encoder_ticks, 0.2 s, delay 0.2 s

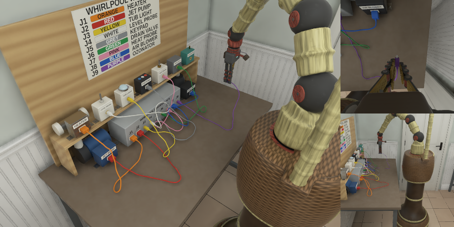R joints 42 37 24 82 0 37 -42, 506 -427 1008, -1 0 -100, 0 -100 0, 13. Torso joints 416. Base. Camera -1 756 1777, 48 -60 -64, -78 -62 -1
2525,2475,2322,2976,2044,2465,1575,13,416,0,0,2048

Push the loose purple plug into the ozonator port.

2459,2522,2242,2854,2049,2620,1637,0,416,0,0,2048
